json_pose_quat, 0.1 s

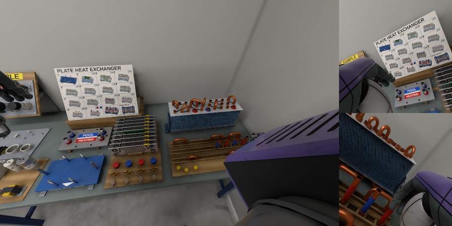R 187 -544 91, 32 -13 -94, 87 -35 35, 28, tips 15 25 125, 24 68 126, 6 68 125, -10 40 66. L 408 168 444, 0 0 -100, -100 0 0, 96, tips 15 12 123, 21 -106 124, 4 -106 125, -13 -107 122. Base. Head -27 44. Camera 102 -37 609, 64 -33 -70, -46 -89 0
{"right": {"position": [0.187, -0.544, 0.091], "rotation": [0.146, 0.815, 0.553, 0.097], "gripper": 0.028, "thumb": [0.015, 0.025, 0.125], "index": [0.024, 0.068, 0.126], "middle": [0.006, 0.068, 0.125], "ring": [-0.010, 0.040, 0.066]}, "left": {"position": [0.408, 0.168, 0.444], "rotation": [0.001, 0.707, -0.707, 0.001], "gripper": 0.096, "thumb": [0.015, 0.012, 0.123], "index": [0.021, -0.106, 0.124], "middle": [0.004, -0.106, 0.125], "ring": [-0.013, -0.107, 0.122]}, "base": [0.000, 0.000, 0.000], "head": [-0.473, 0.769]}

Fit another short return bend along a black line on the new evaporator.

{"right": {"position": [0.182, -0.544, 0.068], "rotation": [0.142, 0.805, 0.568, 0.099], "index": [0.024, 0.067, 0.126]}, "left": {"position": [0.408, 0.167, 0.444], "rotation": [0.000, 0.707, -0.707, 0.001]}}
